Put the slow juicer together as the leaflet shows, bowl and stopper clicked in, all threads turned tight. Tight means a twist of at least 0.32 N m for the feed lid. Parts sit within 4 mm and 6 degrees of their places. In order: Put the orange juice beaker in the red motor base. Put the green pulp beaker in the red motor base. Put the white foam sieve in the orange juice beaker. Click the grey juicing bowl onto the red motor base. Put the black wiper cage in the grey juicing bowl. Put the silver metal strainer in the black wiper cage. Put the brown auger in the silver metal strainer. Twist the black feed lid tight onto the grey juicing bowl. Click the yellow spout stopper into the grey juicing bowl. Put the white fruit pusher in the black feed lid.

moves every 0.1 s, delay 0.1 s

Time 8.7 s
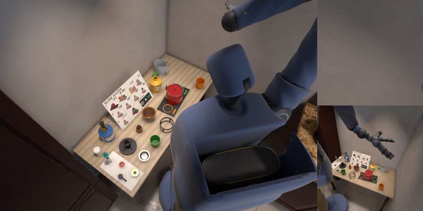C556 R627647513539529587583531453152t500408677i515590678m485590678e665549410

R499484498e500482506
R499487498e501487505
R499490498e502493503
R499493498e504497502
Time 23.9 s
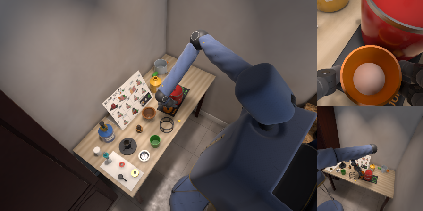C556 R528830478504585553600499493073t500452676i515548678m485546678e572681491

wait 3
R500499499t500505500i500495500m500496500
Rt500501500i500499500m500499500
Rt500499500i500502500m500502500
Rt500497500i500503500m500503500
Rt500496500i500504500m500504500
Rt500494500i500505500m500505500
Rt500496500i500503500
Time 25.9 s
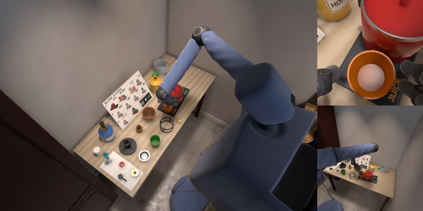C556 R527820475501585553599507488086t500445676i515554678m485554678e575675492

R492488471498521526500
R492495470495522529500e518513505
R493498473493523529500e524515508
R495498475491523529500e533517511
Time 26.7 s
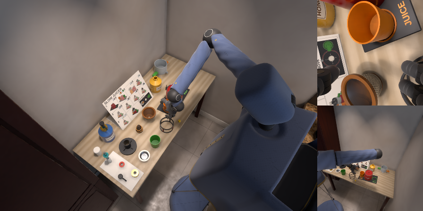C556 R520815455467583545541556427090t500443676i515555678m485555678e593684498

R494498475479522524500e568519510
R493496475477521522500e568518507
R493497476475521520500e565519504
R493496476473521519500e558517500
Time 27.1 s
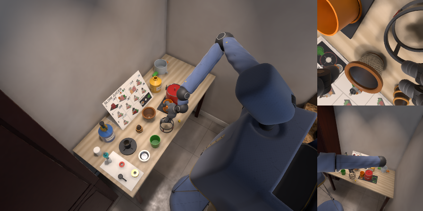C556 R518815446454582535502540409090t500443676i515555678m485555678e615693501

R493497476471521517500e552516499
R492497477470520514500e544515497
R492498477469520512500e536514496
R492497477468521509500
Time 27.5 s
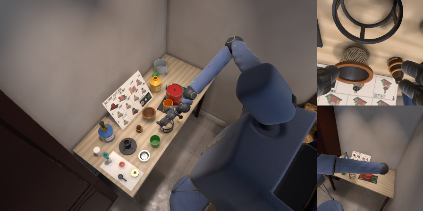C556 R514814435443581517463493407090t500443676i515555678m485555678e632700501

R492498477468520506500
R492498478468520503500
R493498477467520501500e510504498
R492498477467520498500
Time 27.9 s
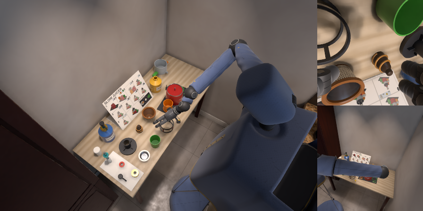C556 R511814425439579498440452436090t500443676i515555678m485555678e639705499

R492498477467519495500
R492498477468519492500
R492498477469519489500
R492498477469519486500e486502500
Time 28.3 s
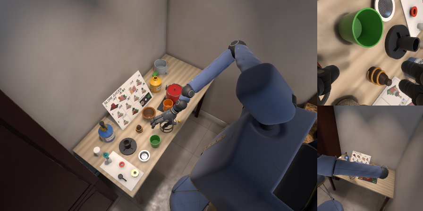C556 R508813416442578478423438483090t500443676i515555678m485555678e639707499

R492498477470519484500e484501500
R491497478472519482500e481503499
R491498477474519480500e478506498
R491503476478517480500e475510496
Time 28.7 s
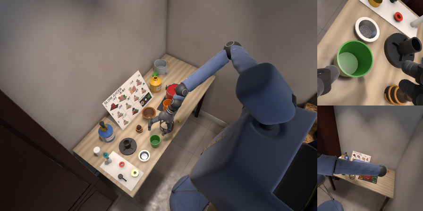C556 R505813407450578462413456524090t500443676i515555678m485555678e631708499

R491509475481514481500e475512495
R494515481485512483500
R497518490489509486500
R499512496494505492500
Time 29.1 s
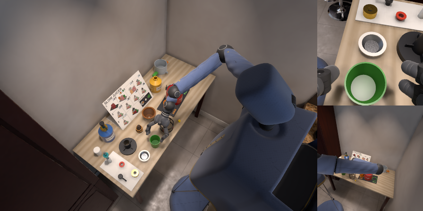C556 R501818397463577448416495553090t500443676i515555678m485555678e621713496

hold
hold
hold
R502507498
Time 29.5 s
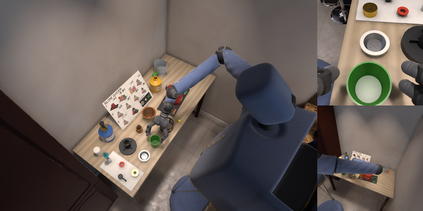C556 R501820397464577446417500556090t500443676i515555678m485555678e619716496

R503515499
R503522499
R501524499e500511496
R501523499e498510496
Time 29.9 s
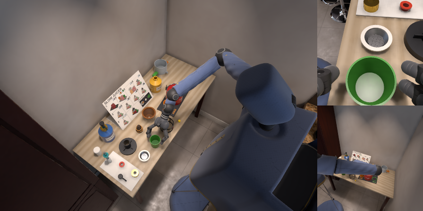C556 R502827397465577446417500555090t500443676i515555678m485555678e619719494

R500518499e499509496
R500510499e501505498
hold
hold
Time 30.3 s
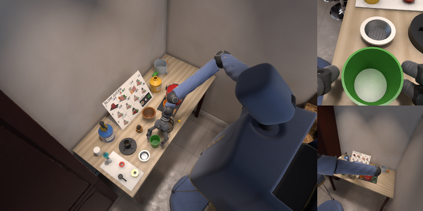C556 R502834397464577446417500555090t500443676i515555678m485555678e618722493

hold
R500499500t500509500i500492500m500491500
R499499501t500513500i500488500m500488500
Rt500512500i500488500m500488500
Rt500502500i500499500m500499500
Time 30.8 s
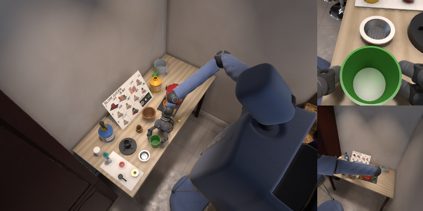C556 R502834398464577447417500556074t500451677i515548678m485548678e618722493

Rt500505500i500497500m500497500
Rt500509499i500494499m500494499
R500496499t500510499
R500485499t500511498i500491499m500491499
R501471500
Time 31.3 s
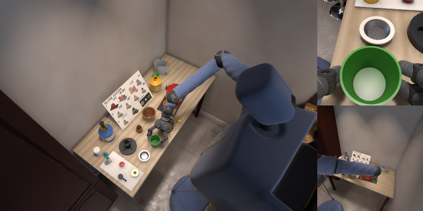C556 R502833398464577447417500556073t500452677i515548678m485547678e618722493

R503462506501501500500e510477510
R506460514e516474511
R511465527500502500500e527473511
R517473539499503500500e537474510
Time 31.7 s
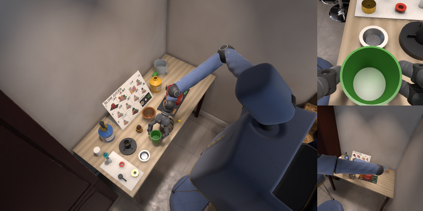C556 R503820401464577448418499557073t500452676i515548678m485547678e622714496

R521477549499504500500e545473509
R523479553500505500500e549475506
R523479555500507500500e549476503
R523480555500507500500e548476501
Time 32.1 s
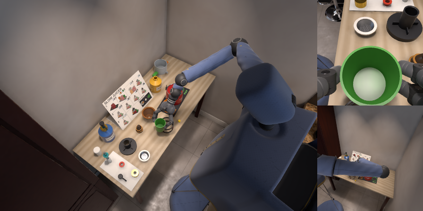C556 R513808423460577450422500562073t500452676i515548678m485547678e640703500

R523479555500507500500e546476499
R523479555500507500500
R523480555500507499500
R523480555501507499500
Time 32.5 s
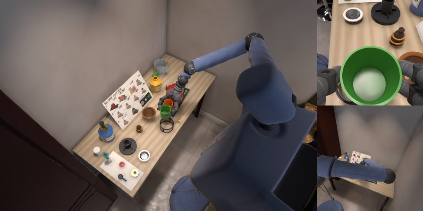C556 R523800447454576454429500570073t500452676i515548678m485547678e660693499

R523479555501507500500e537482493
R523479555500507500500e533481493
R523478555500507500500e531484492
R523479554500507500500e528485492
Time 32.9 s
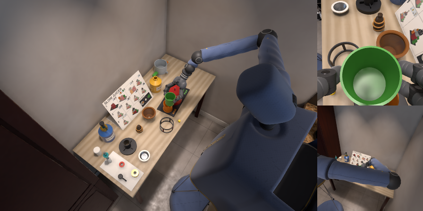C556 R533792471450577459437500577073t500452676i515548678m485547678e676685497

R523479555500508500500
R522479555501508499500
R523479555501507499500
R523480554500507500500
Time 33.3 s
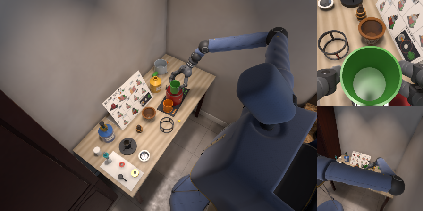C556 R543783495446577465446500584073t500452676i515548678m485547678e687679493

R524483556500507500500e512492496
R523488555501506500500e507492497
R521498552501505500500
R519512545501504499500
